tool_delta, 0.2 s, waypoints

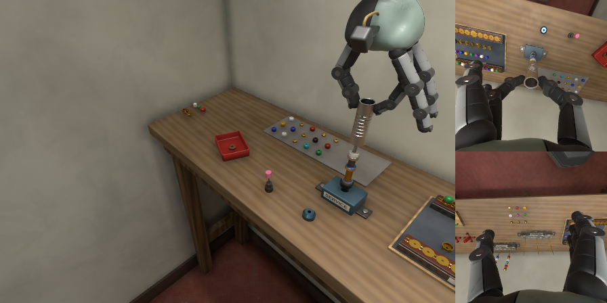R 423 187 -82, 0 100 0, -67 0 74, 126, tips 0 -75 145, 23 74 147, 0 74 147, -23 74 147. L 199 221 389, 4 100 -2, -72 4 69, 19, tips 0 20 145, 23 -84 143, 0 -17 146, -23 -79 145. Base. Camera 442, -5 61 79, 100 7 0

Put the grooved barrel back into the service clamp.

R501500500 L501501514501499500485t500491497i500500500m500513495r500499500 B500500500
